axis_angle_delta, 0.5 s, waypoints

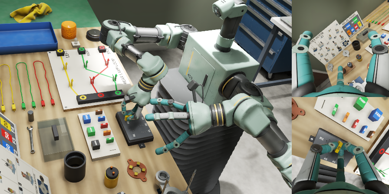R 423 28 90, 31 -2 -95, -9 -100 0, 2, tips 0 -14 145, 4 4 145, -5 4 145. L 511 319 368, 84 -42 -35, -43 -90 6, 142, tips 0 82 147, 71 -41 147, -71 -41 147. Base. Camera 886 800 971, -43 -63 -65, -88 44 16

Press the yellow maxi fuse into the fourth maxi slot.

right position: -6.5 -5.8 -1.6; rotation: -0.73 0.68 0.00 0.6; gripper: 4.9; thumb: 0.0 3.5 -2.6; index: -3.8 -2.3 -4.7; middle: 3.8 -2.3 -4.5
left position: 0.0 0.0 0.0; rotation: 0.91 0.26 0.31 0.1
base: 0.0 0.0 0.0
